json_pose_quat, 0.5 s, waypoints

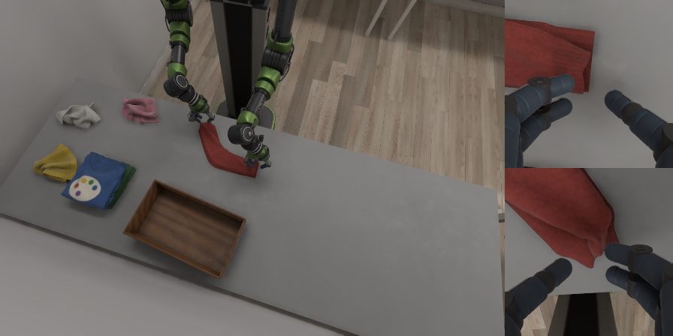R 333 -84 849, -1 0 -100, -5 -100 0, 28, tips 0 -23 145, 12 22 146, -12 22 147. L 507 218 857, 8 0 -100, 4 100 0, 26, tips 0 22 146, 12 -21 147, -12 -21 147. Base. Camera 870 273 1835, -33 -7 -94, -23 97 1
{"right": {"position": [0.333, -0.084, 0.849], "rotation": [0.001, -1.000, 0.026, 0.003], "gripper": 0.028, "thumb": [0.000, -0.023, 0.145], "index": [0.012, 0.022, 0.146], "middle": [-0.012, 0.022, 0.147]}, "left": {"position": [0.507, 0.218, 0.857], "rotation": [0.039, 0.021, 0.999, 0.000], "gripper": 0.026, "thumb": [0.000, 0.022, 0.146], "index": [0.012, -0.021, 0.147], "middle": [-0.012, -0.021, 0.147]}, "base": [0.000, 0.000, 0.000]}

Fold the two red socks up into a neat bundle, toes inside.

{"right": {"position": [0.335, -0.083, 0.862], "rotation": [0.001, -0.941, 0.339, 0.001]}, "left": {"position": [0.513, 0.235, 0.877], "rotation": [0.077, 0.021, 0.997, -0.002], "gripper": 0.027, "thumb": [0.000, 0.023, 0.146]}}
